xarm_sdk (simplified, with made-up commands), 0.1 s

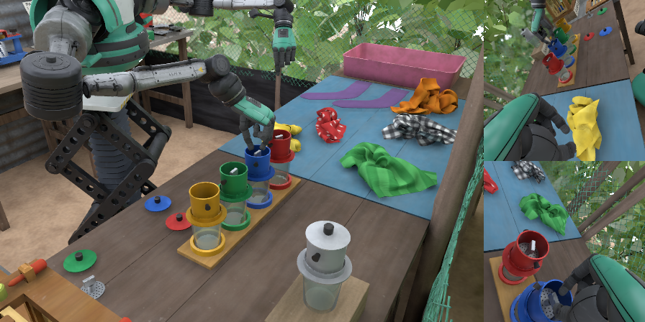R 449 -265 180, -2 -1 -100, 100 9 -2, 5, tips 14 32 124, 15 60 126, 7 45 66, -10 42 59, -22 41 53. L 507 196 221, 0 0 -100, 0 100 0, 5, tips 15 -32 124, 15 -61 125, 6 -44 74, -10 -40 66, -21 -39 60. Base. Camera 470 -1146 649, -6 86 -51, 100 6 -1
right.set_servo_cartesian([449.5, -265.2, 179.8, -178.6, 0.7, 95.3])
right.set_gripper_position(45)
right.move_thumb(14.2, 32.4, 124.5)
right.move_index(15.5, 60.1, 125.8)
right.move_middle(6.6, 44.7, 66.3)
right.move_ring(-9.7, 41.7, 59.2)
right.move_little(-22.1, 40.6, 53.4)
left.set_servo_cartesian([506.6, 195.9, 221.3, -179.9, 0.0, 180.0])
left.set_gripper_position(44)
left.move_thumb(14.8, -32.4, 124.5)
left.move_index(15.4, -61.2, 125.4)
left.move_middle(6.1, -43.5, 73.8)
left.move_ring(-10.1, -39.8, 66.1)
left.move_little(-21.5, -39.3, 59.6)
base.move(0.0, 0.0, 0.0)

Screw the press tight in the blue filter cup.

right.set_servo_cartesian([450.7, -265.6, 180.5, -179.3, 0.0, 117.8])
right.set_gripper_position(40)
right.move_thumb(15.2, 33.3, 124.5)
right.move_index(15.0, 59.9, 125.8)
right.move_middle(6.6, 43.7, 72.3)
right.move_ring(-9.7, 40.8, 64.2)
right.move_little(-21.1, 39.6, 57.4)
left.set_servo_cartesian([507.3, 196.2, 220.7, -179.9, 0.0, 180.0])
left.set_gripper_position(45)
left.move_thumb(15.0, -32.5, 124.5)
left.move_index(15.1, -61.9, 125.3)
left.move_middle(6.1, -43.5, 74.0)
left.move_ring(-10.1, -39.7, 66.1)
left.move_little(-21.1, -39.1, 59.7)
